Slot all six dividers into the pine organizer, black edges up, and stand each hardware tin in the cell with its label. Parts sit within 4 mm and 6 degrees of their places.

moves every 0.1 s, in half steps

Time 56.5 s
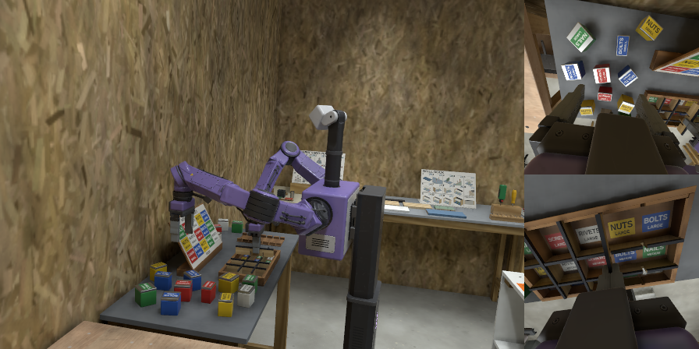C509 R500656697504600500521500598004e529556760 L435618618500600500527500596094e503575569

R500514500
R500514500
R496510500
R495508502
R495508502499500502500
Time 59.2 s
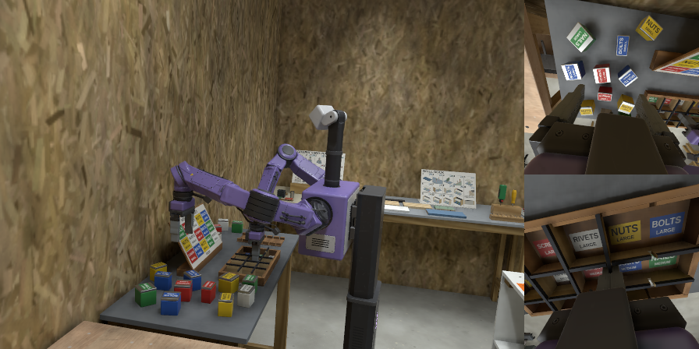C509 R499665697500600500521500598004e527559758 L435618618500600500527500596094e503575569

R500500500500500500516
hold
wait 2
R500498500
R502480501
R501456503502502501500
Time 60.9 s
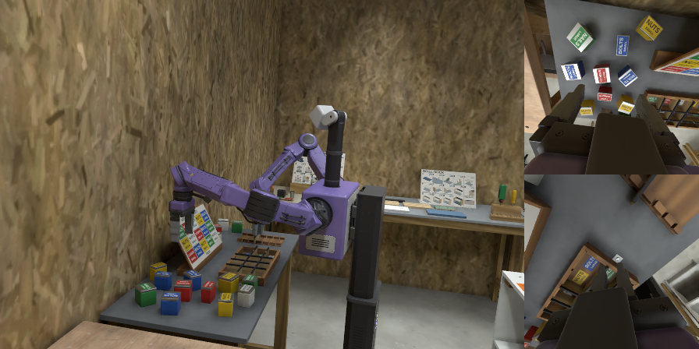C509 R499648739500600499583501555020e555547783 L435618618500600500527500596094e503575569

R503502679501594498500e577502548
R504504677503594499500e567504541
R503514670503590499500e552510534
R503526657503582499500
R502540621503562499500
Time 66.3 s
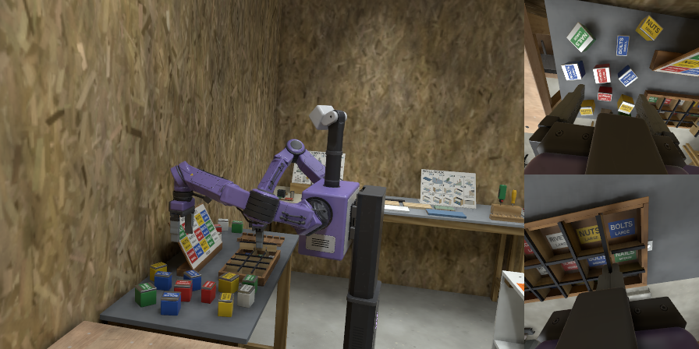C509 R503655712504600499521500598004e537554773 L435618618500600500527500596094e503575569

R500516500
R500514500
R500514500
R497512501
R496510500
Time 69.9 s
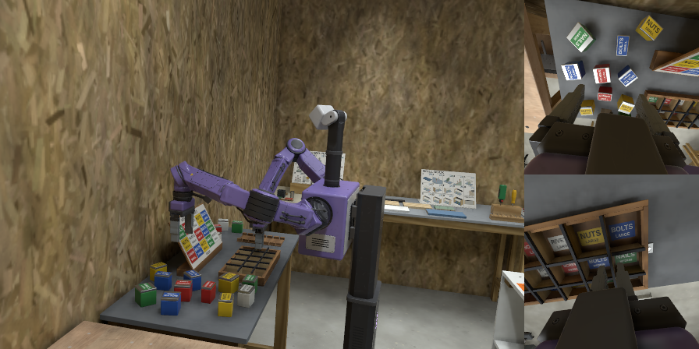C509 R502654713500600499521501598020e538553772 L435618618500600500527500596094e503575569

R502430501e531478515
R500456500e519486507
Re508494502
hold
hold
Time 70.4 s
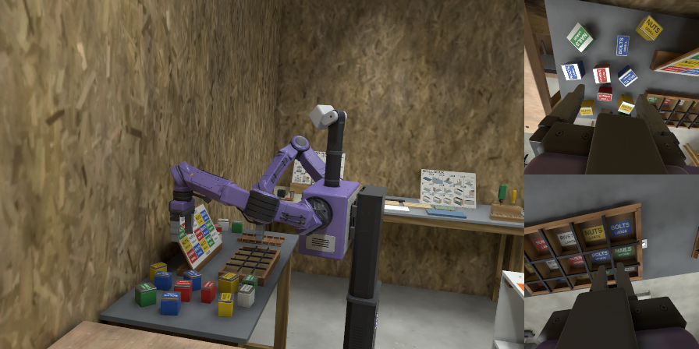C509 R502647713500600500521500598020e542550774 L435618618500600500527500596094e503575569

hold
B499500502
B493500512
B483500530
L504498495 B473499548
R508496493502500501500 L509496491 B467498561
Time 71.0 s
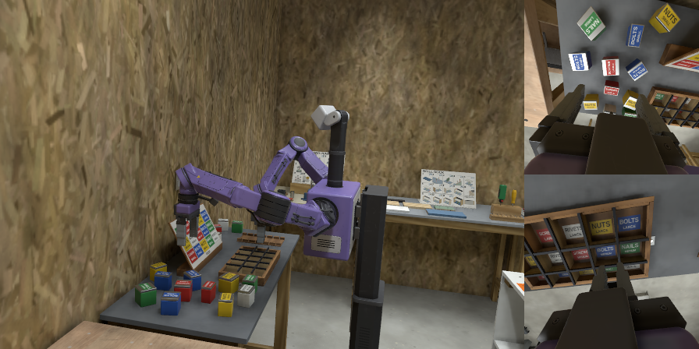C509 R505647706500600499514501599020e541550769 L445618607501600500520500598094e516575562

L509496491 B465498564
B467498556
B475499542
B486500523
L492502507
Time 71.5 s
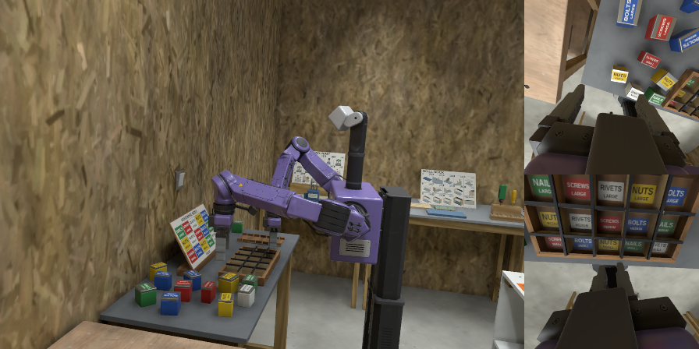C509 R516646687500600500497500600020e539550756 L474617579500600500503500600094e551575548

R493504505 L490504506
hold
hold
hold
hold
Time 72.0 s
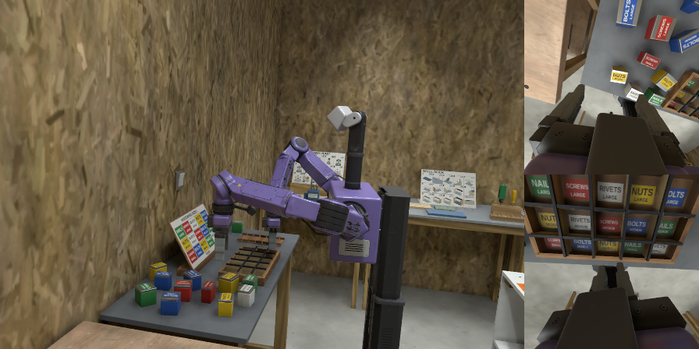C509 R516647688500600500497500600020e539550757 L474618580500600500503500600094e551575549

hold
L497500501
hold
hold
R501498503 L498500504500500500481
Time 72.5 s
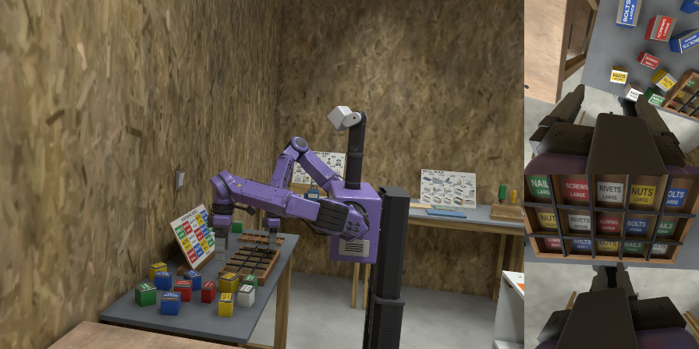C509 R516647688500600500497500600020e539550757 L474618580500600500503500600094e551575549

R498492523 L482508518500506504500
R494486550 L461516539500510509500
R491474589e544502583 L432526567501520516500
R490464619e565510611 L409534592502526523500
R487458642e584520626 L392542610502530528500
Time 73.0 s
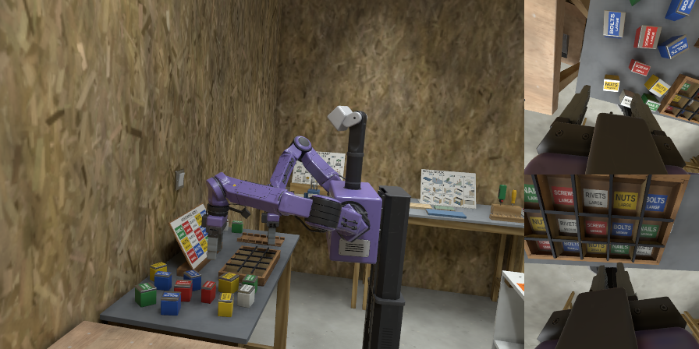C509 R515644696500600500497500600020e545550767 L467620586496600501509500600075e545573553

R488454656e598530629 L380546620505534531500
R486454659e606540622 L376548625507534532500
R487452662e608550612 L375548627509536531500
R487452662e606560597 L377548627511536532500
R486452664e602568584 L376548629511536532500
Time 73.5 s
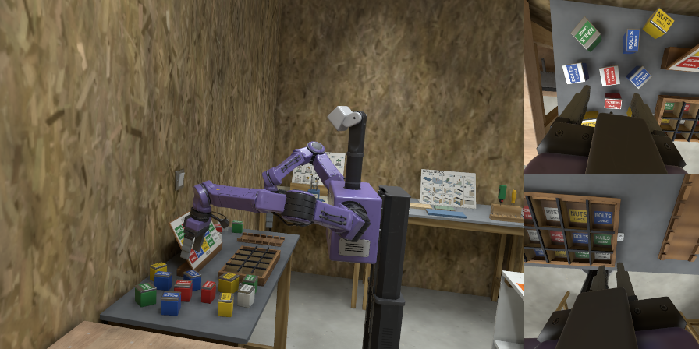C509 R512634729499600499497501600020e565558791 L442630611477597508533500594075e528573566

R487452662e590588576 L376548629514536531500
R484452663e575604567 L376546629514536531500
R484452663e560612555 L379548628515534529500
R483452665e550598539 L383550624516534527500
R486454659e539576525 L400554607515528525500
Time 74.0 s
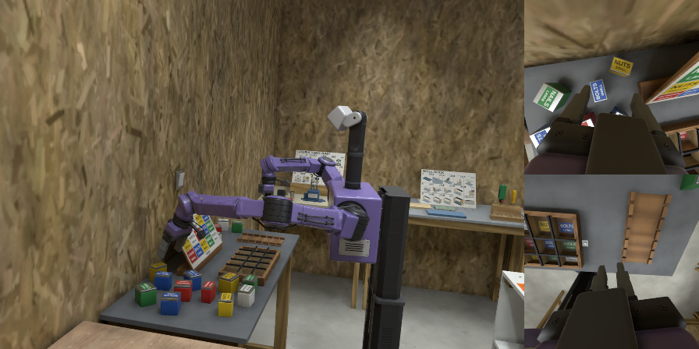C509 R509624760499600498496501600020e580577804 L419640636464590524555500584075e513583585

R489458648e526556515 L422554585513522519500
R491466620 L451554552509514513500
R493474588 L475550525
R496484554 L489536508
R498490528
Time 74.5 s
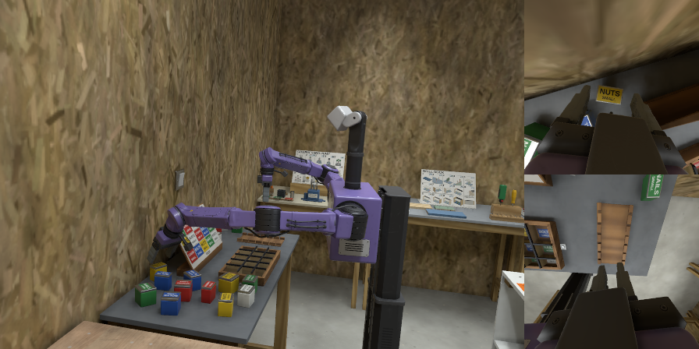C509 R507618783500600499496501600020e585585806 L408649648460585533563500578075e508593598

hold
hold
hold
hold
L501484498
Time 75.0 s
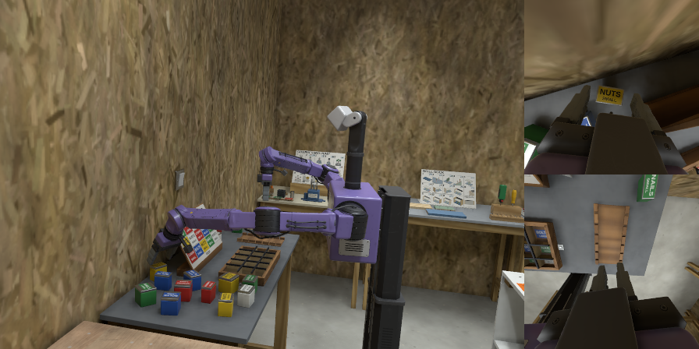C509 R507618784500600500496500600020e585585806 L408650648459585533563500578075e508594598

L504468495498502499500
L523462484495514496500
L550472469489528490480
L585488443482548482500
L614504424475564479500e530488414
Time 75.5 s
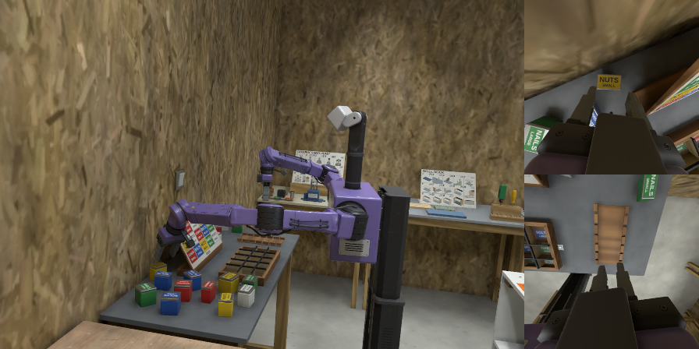C509 R507618784500600500496500600020e585585806 L416646642469589533574501567055e510590592

L633514406469576476500e538490407
L644520398464584478500e543496405
L648522395459586480500e550492409
L647522393457586484500e556490411
L639522396457584488500e557490418
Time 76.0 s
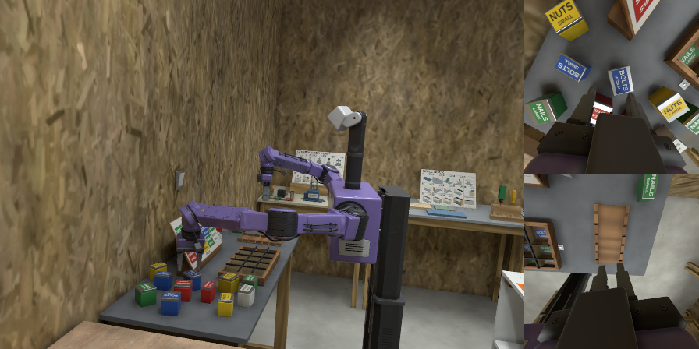C509 R507618784500600500496500600020e585585806 L441649625493597521597502524055e518588573

L626520403460578492500e561492423
L602516420466564497500e555496436
L575512441474546499500e542498454
L546506464485528499500e527502471
hold
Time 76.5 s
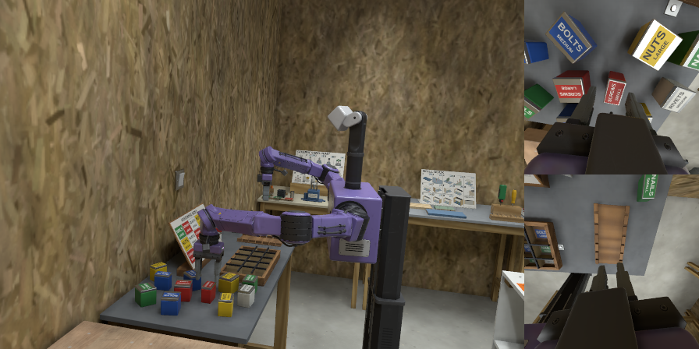C509 R507618784500600500496500600020e585585806 L460652609499600501598501482055e528587561

hold
L504502497
hold
hold
L503524499500502500500
L502546501500504500500
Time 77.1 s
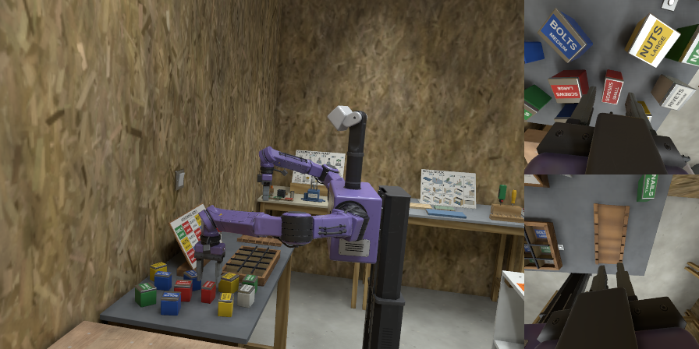C509 R507618784500600500496500600020e585585806 L461654609500600500598500480055e529588560

L502550501
L500536500
L500518500
L502508501500500500471
L502504501
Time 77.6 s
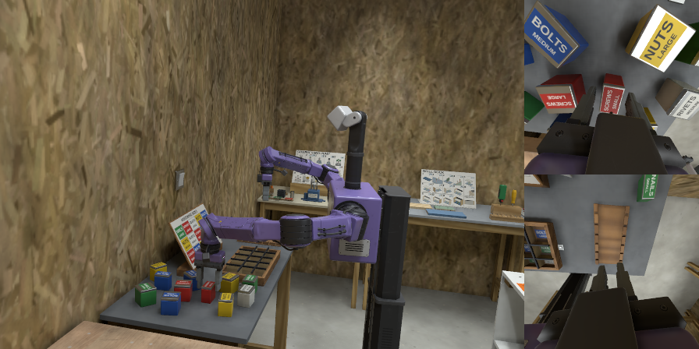C509 R507618784500600500496500600020e585585806 L461659609500600500598500479055e528590561

hold
hold
L500498500
L500476500
L502450501
L507410508
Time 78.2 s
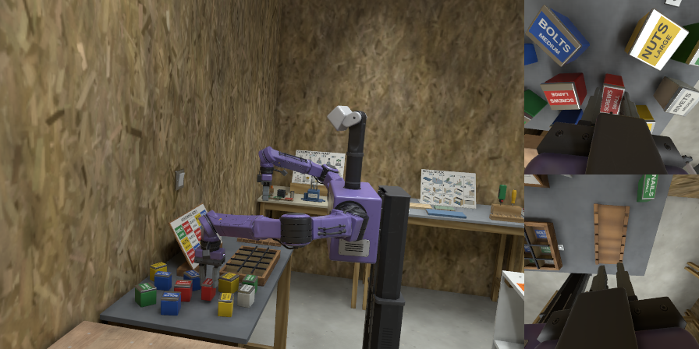C509 R506618784500600500496500600020e585585806 L461656609500600500598500479034e528589560

L519382520e510460498
L541378544
L566394571
L588430595
L603460614
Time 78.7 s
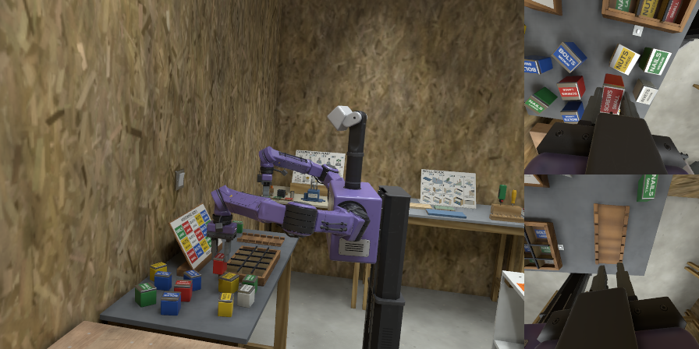C509 R507618784500600500496500600020e585585806 L469637618499600500598501479034e531581560

L612482622e488474521
L617494627
L617502627
L616512624
L606534613
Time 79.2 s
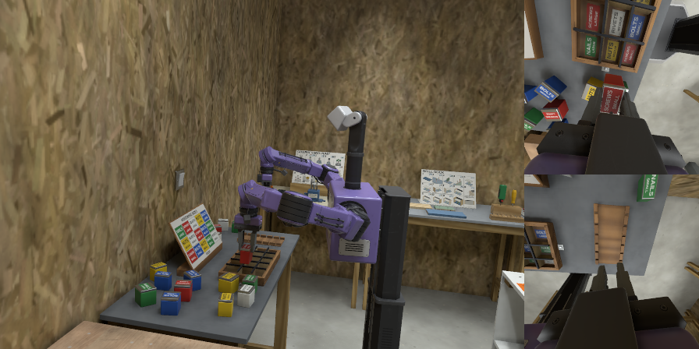C509 R507618784500600500496500600020e585585806 L493636644499600499598501479034e527574566

L590554594e459500553
L564564566
L537560538
L518542518
L508524506
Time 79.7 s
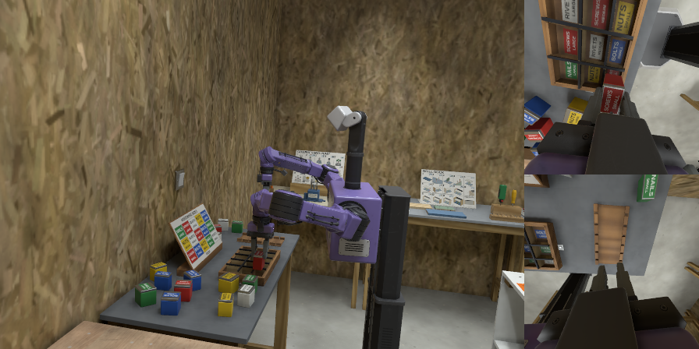C509 R507618784500600500496500600020e585585806 L503646655500600500598500479034e521575574

hold
hold
hold
hold
L500506500
L499510502
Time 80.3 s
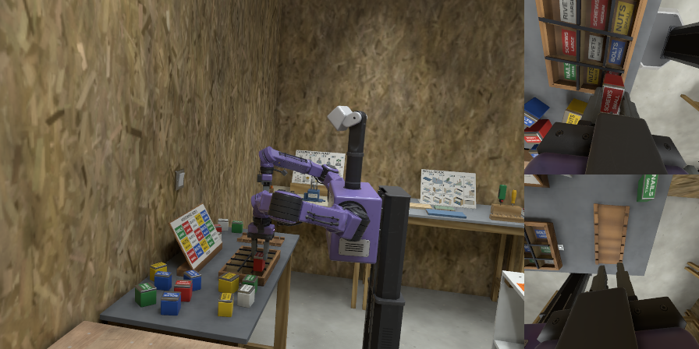C509 R507618784500600500496500600020e585585806 L503647655500600500598500479034e520576574

L501522503
L501530503
L503538499
L505538498500500500508
L504534497
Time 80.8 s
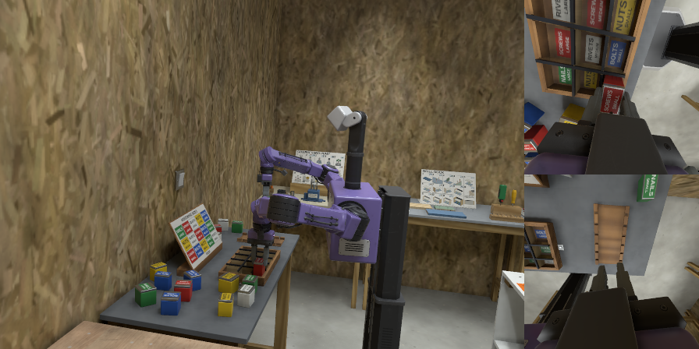C509 R507618784500600500496500600020e585585806 L504653655500600500598500479034e519578575

L503530499
L503524499
L503518499
Le498512499
hold
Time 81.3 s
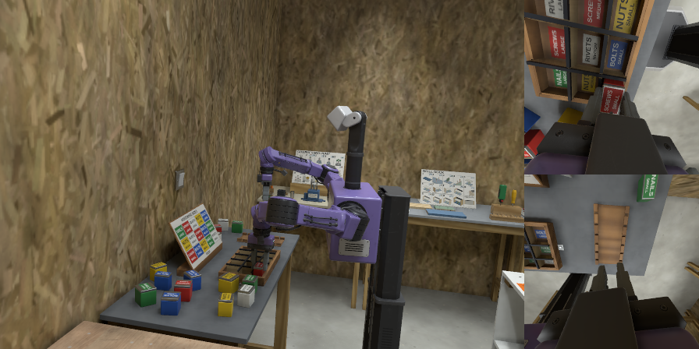C509 R507618784500600500496500600020e585585806 L504657655499600500598501479035e518580575

hold
hold
hold
L503500499500500500510
L503500499500500500509
hold
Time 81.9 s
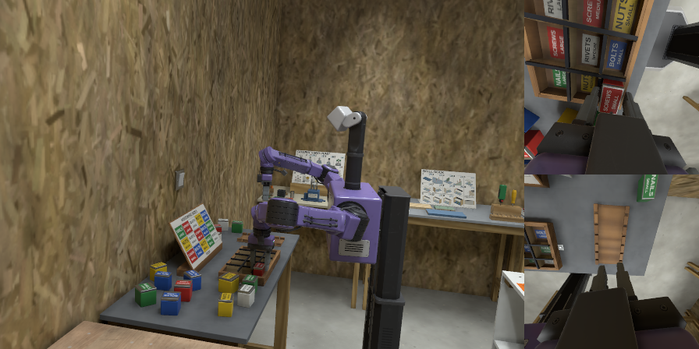C509 R507618784500600500496500600020e585585806 L504658655499600500598501479044e518581575

hold
L498490499
L497470501
L495456491
L491454473500498500500
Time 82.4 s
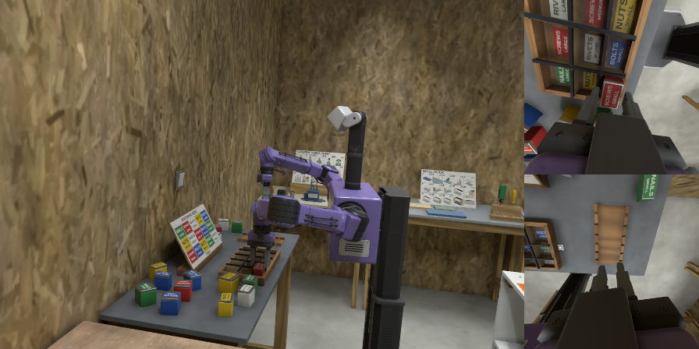C509 R507618784500600500496500600020e585585806 L504654655499600500598501479044e519579575

L479464441501496498521
L465478406501492498500e553512426
L453490376501490498500e569526411
L446500354498488499500e578538406
L444506344498486499500
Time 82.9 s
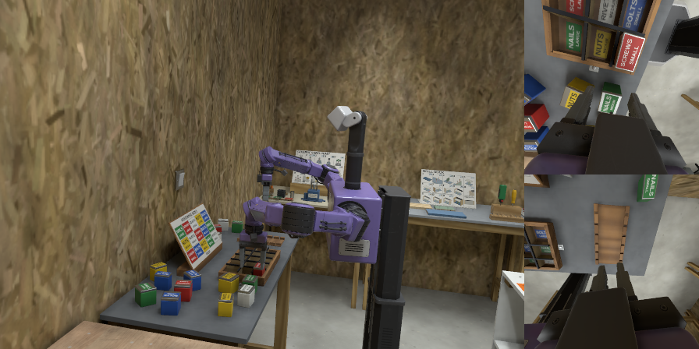C509 R507618784500600500496500600020e585585806 L496650635500600501599500485065e530581561

L442508339498486499500
L443510337498486499500
L441510336497488501500
L443510342497488501500
L445508347497488501500
